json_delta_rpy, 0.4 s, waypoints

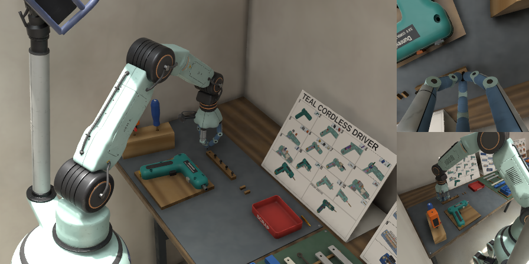R 481 207 60, 0 1 -100, 81 59 1, 5, tips 0 -10 146, 9 4 147, -9 5 148. Base. Camera -339 -1124 1263, 41 69 -59, 86 -51 0

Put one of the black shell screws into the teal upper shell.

{"arm": {"position": {"x": -119.8, "y": 2.9, "z": 30.0}, "rotation": {"roll": 0.0, "pitch": 0.1, "yaw": 0.0}, "grip": 0.00, "thumb": {"thumb_x": 0.0, "thumb_y": 4.3, "thumb_z": -2.3}, "index": {"index_x": -5.8, "index_y": -3.7, "index_z": -3.2}, "middle": {"middle_x": 5.1, "middle_y": -3.0, "middle_z": -2.6}}, "base": {"forward": -0.1, "left": -0.1, "turn_left": 0.0}}
